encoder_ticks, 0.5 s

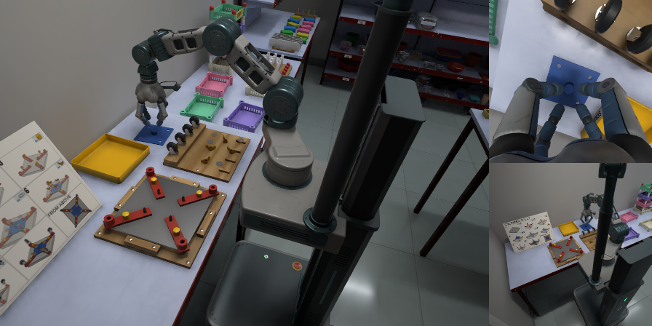R joints 65 -64 47 71 0 62 -73, 614 -162 63, 0 0 -100, 32 95 0, 40, tips 0 -30 157, 29 0 157, 0 29 157, -30 0 157. Torso joints 594. Base. Camera 23 777 754, 17 -75 -63, -95 -29 9
2789,1324,2579,2860,2044,2756,1222,40,0,-30,157,29,0,157,0,29,157,-30,0,157,594,0,0,2048

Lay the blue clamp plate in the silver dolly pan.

2788,1326,2585,2861,2048,2747,1224,40,0,-30,157,30,0,157,0,30,157,-30,0,157,594,0,0,2048
